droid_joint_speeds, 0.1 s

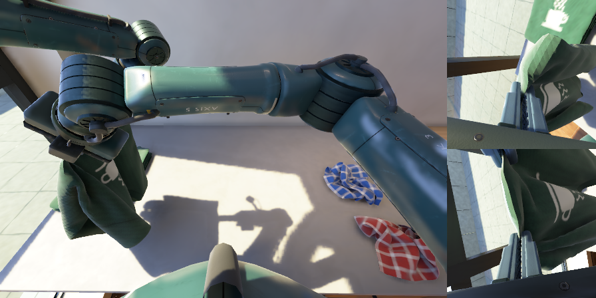R joints 100 -9 -83 94 -114 56 118, 356 281 1191, 30 70 -64, 6 -69 -72, 4. L joints 128 26 -127 92 100 -113 -126, 463 286 1192, -10 70 -70, 6 -70 -71, 5. Torso joints 468. Base. Head 0 41. Camera 113 0 1403, 75 0 -66, 0 -100 0

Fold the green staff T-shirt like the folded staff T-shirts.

[-0.01, 0.00, -0.02, 0.02, -0.03, -0.01, 0.02, 0.99, 0.07, -0.07, -0.12, 0.00, 0.09, 0.10, 0.00, 1.00, 0.012, 0.000, 0.000, 0.00, 0.00, 0.00]
